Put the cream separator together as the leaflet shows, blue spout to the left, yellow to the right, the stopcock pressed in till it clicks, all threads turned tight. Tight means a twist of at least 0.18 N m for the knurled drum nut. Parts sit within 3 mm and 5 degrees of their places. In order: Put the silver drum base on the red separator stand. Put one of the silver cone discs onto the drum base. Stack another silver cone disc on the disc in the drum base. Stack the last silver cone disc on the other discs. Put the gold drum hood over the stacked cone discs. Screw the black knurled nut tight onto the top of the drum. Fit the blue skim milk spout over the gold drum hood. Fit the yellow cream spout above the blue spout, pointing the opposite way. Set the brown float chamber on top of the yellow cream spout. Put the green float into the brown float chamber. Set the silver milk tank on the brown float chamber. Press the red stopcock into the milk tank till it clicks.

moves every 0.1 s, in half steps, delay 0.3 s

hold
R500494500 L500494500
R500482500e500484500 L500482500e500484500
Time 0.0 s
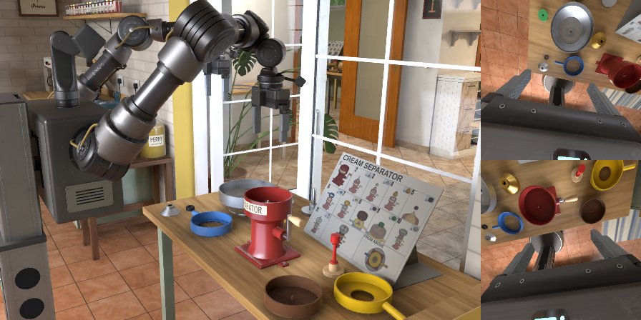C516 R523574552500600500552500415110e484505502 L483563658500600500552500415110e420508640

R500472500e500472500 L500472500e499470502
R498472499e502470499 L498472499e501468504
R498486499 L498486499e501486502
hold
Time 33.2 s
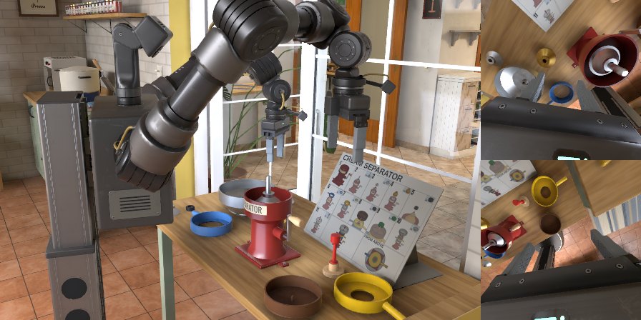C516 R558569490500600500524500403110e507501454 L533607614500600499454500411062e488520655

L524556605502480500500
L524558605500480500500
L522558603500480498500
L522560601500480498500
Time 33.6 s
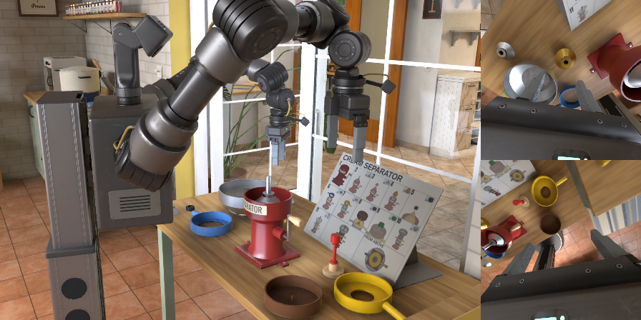C516 R558569491500600500524500403110e507501454 L537616633500600500465500406062e487526663

L522562601502480498500
L521564599502480500500
L523566597502480500500
L523568597500480500500e511576520
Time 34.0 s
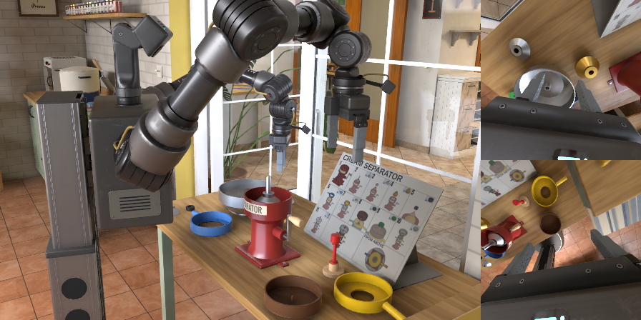C516 R558569491500600500524500403110e507501454 L541628654500600499478499402062e486536672

L521570595500480500500
L519570591500480498500
L519560573502484498500e518566497
L514548554502488498500e518556491
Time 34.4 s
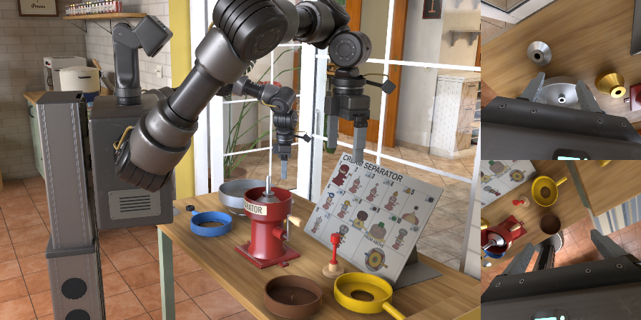C516 R558569490500600500524500403110e507501454 L546641673500600500492499400062e488548676

L509534530500492500500
L504520514
L502508504
L500500500502498498500
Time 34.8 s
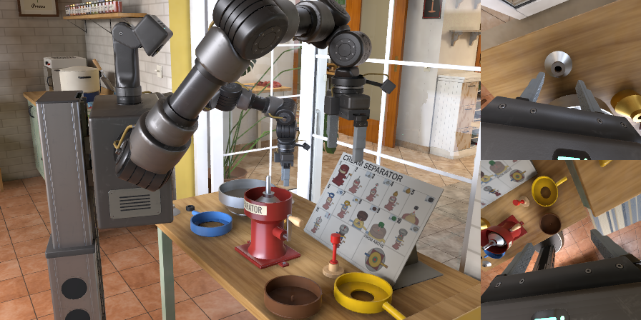C516 R558569491500600500524500403110e507501454 L549654688500600500503500400062e492563675

hold
hold
L502500500
hold
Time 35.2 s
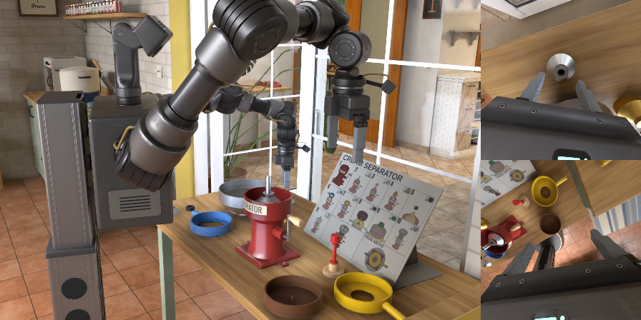C516 R558569491500600500524500403110e507501454 L549655688500600500505500400062e492564675

hold
L500522500
L502544500
L502554500
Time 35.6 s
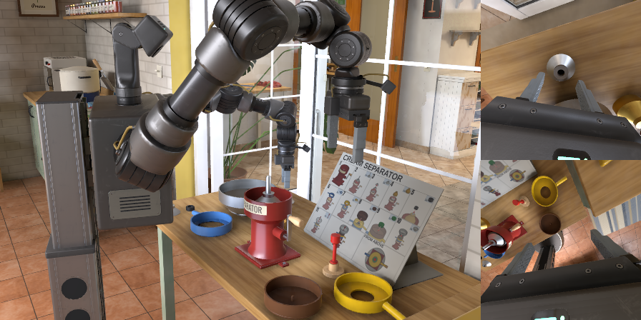C516 R558569491500600500524500403110e507501454 L549655688500600500505500400062e492564675

L502548500
L500536500500502500500
L498524498
L500510500500500500500
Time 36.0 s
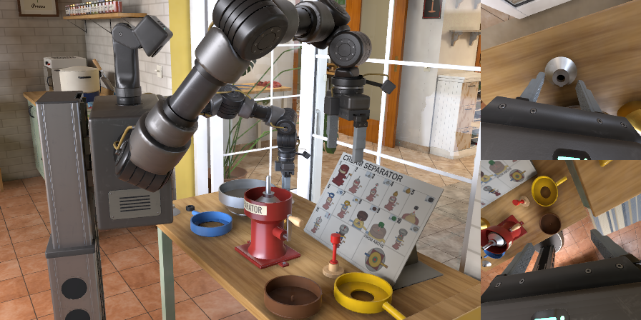C516 R558569491500600500524500403110e507501454 L550663688500600500505500400062e493569674

L500504500
hold
hold
L500500500500500500460
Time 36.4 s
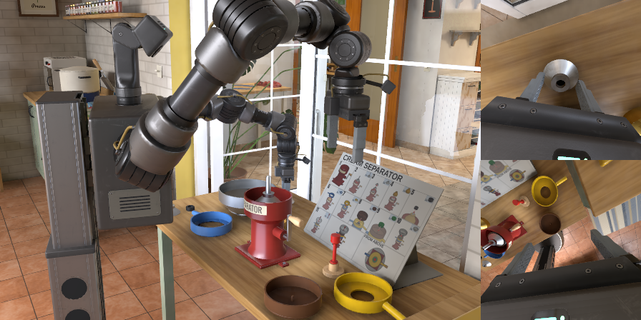C516 R558569491500600500524500403110e507501454 L550667688500600500504500400062e494573673

L500500500500500500460
L500500500500500500460
L500500500500500500460
L500500500500500500460
L498506500500500500467
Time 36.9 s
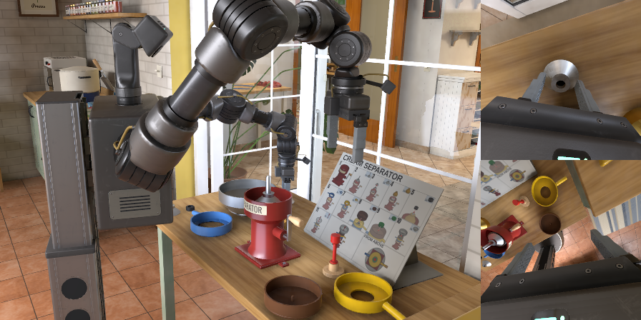C516 R558569491500600500524500403110e507501454 L550667688500600500504500400050e494573673

hold
hold
L500490500
L500464500
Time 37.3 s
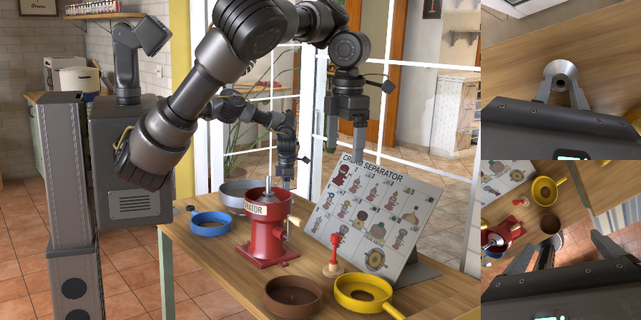C516 R558569490500600500524500403110e507501454 L550666688500600500504500400033e494573673

L500430500500502500500
L498402498
L495390484500508502500
L491392462498514502500
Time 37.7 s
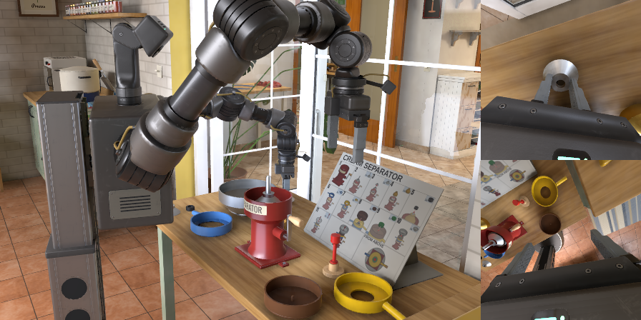C516 R558569491500600500524500403110e507501454 L550662688500600500504500400033e493571674

L486404442498518502500
L484414429500518500500e476428505
L481422419500518500500e480430497
L479428413500518500500e484426487
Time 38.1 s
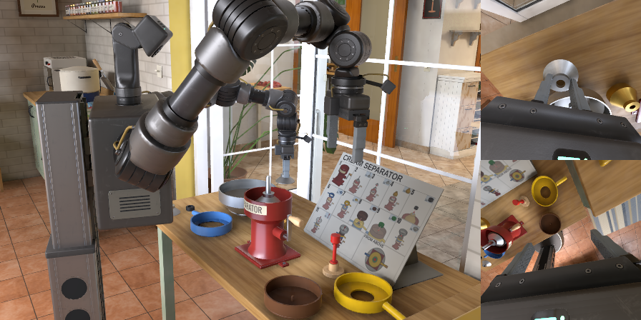C516 R558569490500600500524500403110e507501454 L548639682500600500496500400033e489554676

L479432409498520502500e487436482
L479436405498520502500e491440478
L479440403500520500500e495440472
L479444403500518500500e497444468
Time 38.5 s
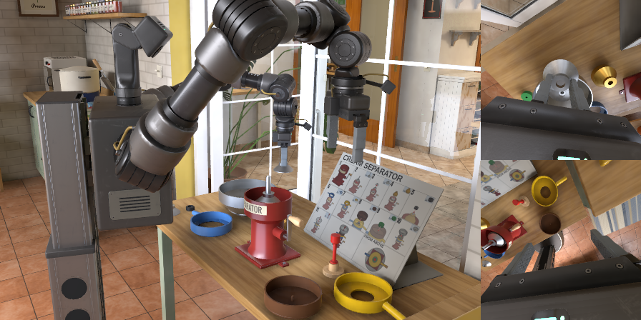C516 R558569491500600500524500403110e506501454 L545626668500600500485501401033e486544676

L476446399498518500500e499450466
L476448397498518502500e501450458
L476450397500520502500e500444450
L478452397500520500500e504450450
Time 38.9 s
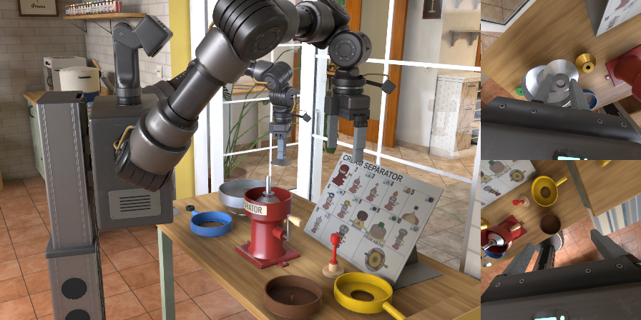C516 R558569491500600500524500403110e507501454 L540614648500600501472501404033e484531670

L478456395498520500500e506460452
L476460395498518500500e508468452
L476464395500518500500e510470446
L476466393500518500500e512472442
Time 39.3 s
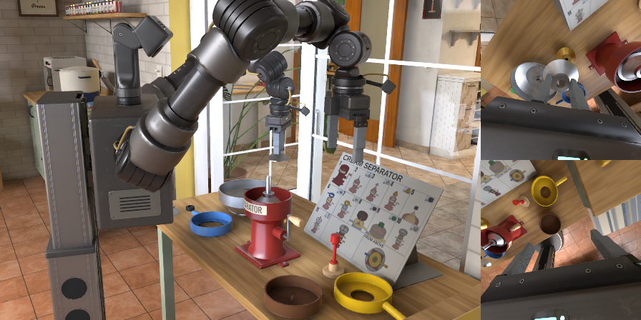C516 R558569490500600500524500403110e507501454 L536604627500600500459501409033e484521661

L474470391498520502500e514474437
L474476389498520502500
L474486391500518500500
L474498391500518500500
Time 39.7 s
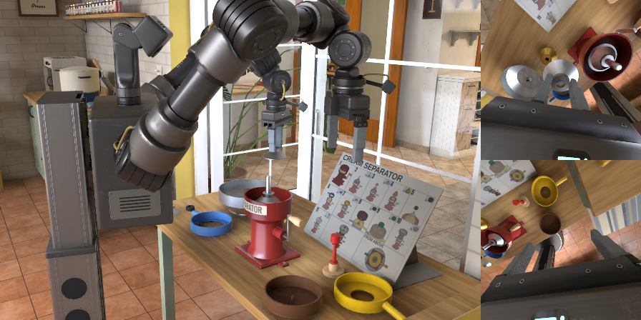C516 R558569491500600500524500403110e507501454 L530596603500600500446500416033e487513647

L479520403498518500500
L483544427498518500500
L490556456498512500500e527526471
L497548482
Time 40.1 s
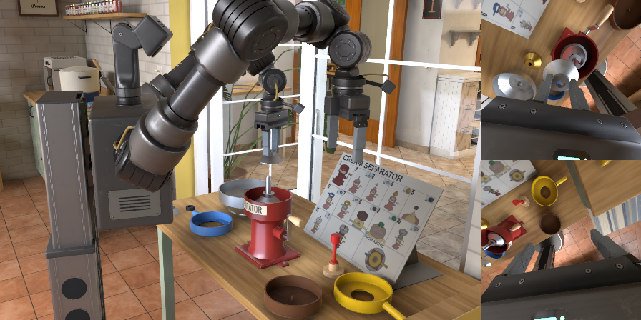C516 R558569490500600500524500403110e507501454 L525596582500600500436500423033e492512633

L500530498
L498514502500500500500
hold
hold
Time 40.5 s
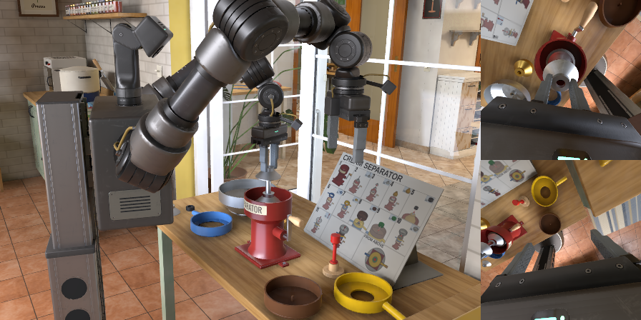C516 R558569490500600500524500403110e506501454 L524605576500600500432500427033e496517630

hold
hold
R500498500
R500494500e500494500 Le504498500
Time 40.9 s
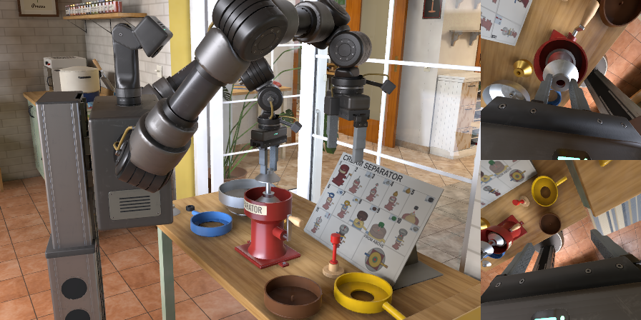C516 R558569490500600500524500403110e506501454 L524606576500600500432500427033e496517630

R500490500e500488500 L500500500
R500486500e500484498 Le508494500
R498484500e500484498 Le508494500
R498478500e500480500 Le510492500
R500474500e500476500 Le510490500
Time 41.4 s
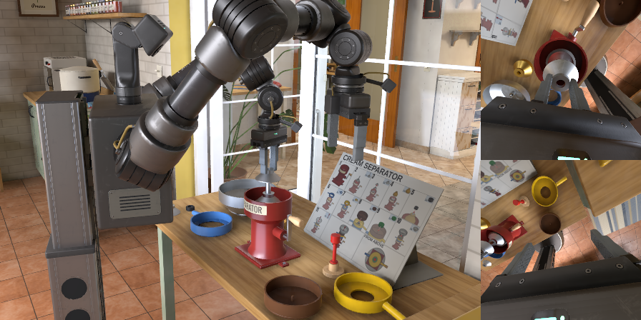C516 R558568490500600500524500403110e506500454 L524606576500600500432500427033e497517630

R500470500e502470500 Le512488500
R500468500e502468500 L500502500e514488500
R500466502e500464500 Le516488499
R500464502e500462500 Le516486499
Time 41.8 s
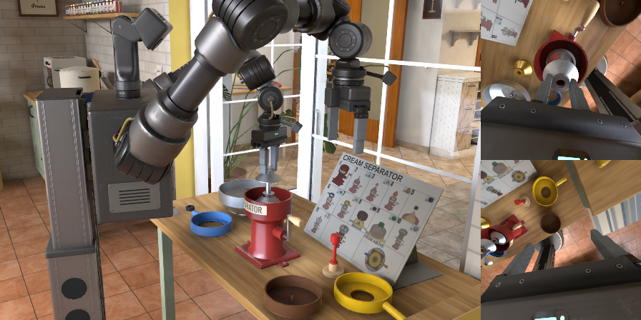C516 R558564490500600500524500403110e506496454 L524606576500600500432500427033e499515630

R498460500e500460500 Le516486499
R498456500e500458500 Le516486497
R500454500e500456500 Le516486497
R500454500e500454500 Le516484497
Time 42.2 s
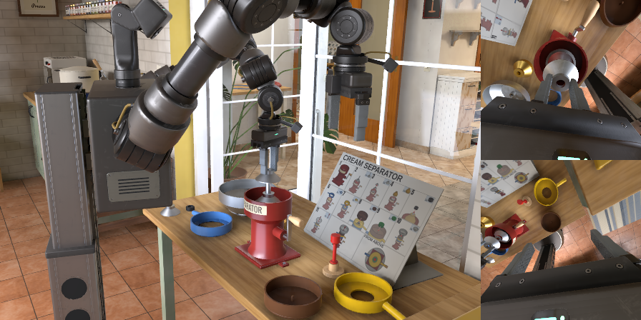C516 R558556491500600500524500403110e506486454 L524606576500600500432500427033e502512629

R500454500e500454500 Le516486497
R500452500e500454502 Le516486497
R500450500e498452502 Le516486495
R500450500e498452502 Le514486496
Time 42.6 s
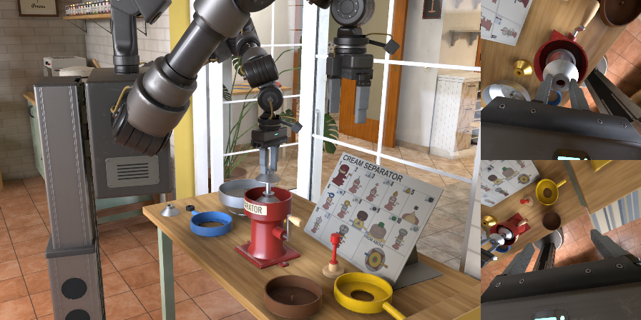C516 R558548490500600500524500403110e506480454 L524606576500600500432500427033e505509629

R498450500e498454502 Le514488496
R498450500e498454502 Le514488498
R500452500e500454502 Le512488496
R500454500e500454502 Le512488496
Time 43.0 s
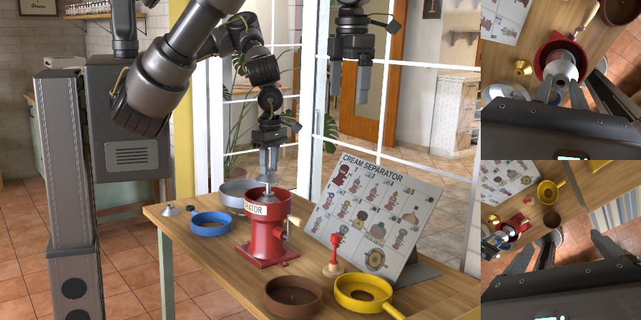C516 R558538490500600500524500403110e506470455 L524606576500600500432500427033e508507628

R500456500e500456500 Le512488496
R498456500e500456500 Le510490496
R500458500e502458500 Le510490496
R500460500e502458498 Le510490496
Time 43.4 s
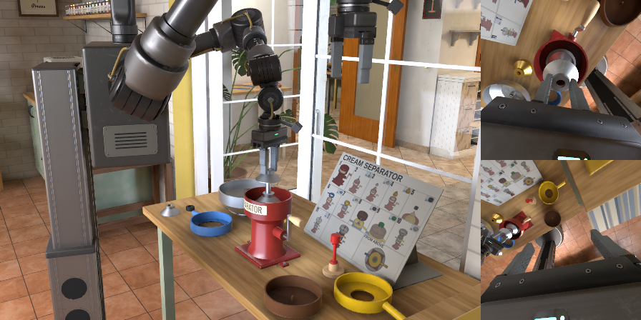C516 R558528490500600500524500403110e506461455 L524606576500600500432500427033e510504627

R500462500e502458496 Le508488496
R498464502e504460494 Le508488496
R498468502e504464496 L498498500e506490496
R500472500e502468498 Le506492496
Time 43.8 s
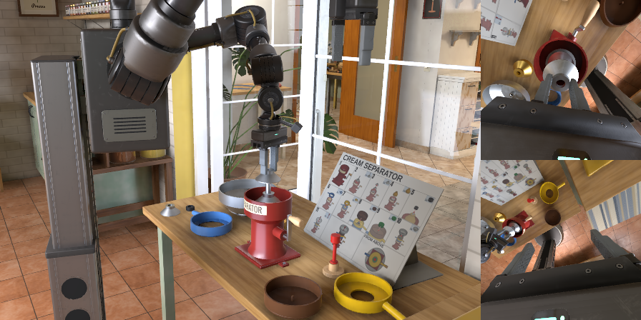C516 R558520490500600500524500403110e506452455 L524606576500600500432500427033e512502626

R500476500e500476500 Le504494496
R500478500e500480500 Le502494498
R500480500e500482500
R500486500e500486500
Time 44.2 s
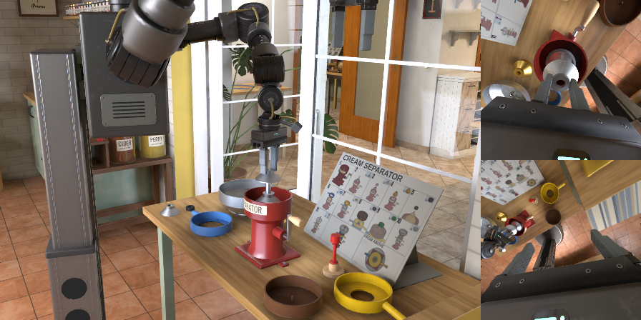C516 R558513491500600500524500403110e507445454 L524606576500600500432500427033e514500625

R500490500
hold
hold
hold
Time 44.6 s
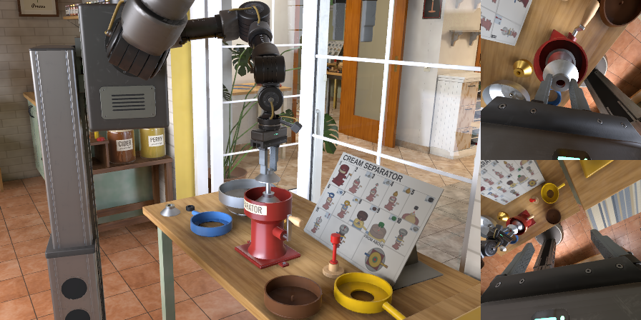C516 R558509490500600500524500403110e507441454 L524606576500600500432500427033e514500625

L502504500
L502512500
L502518500
L500522500
L498532500
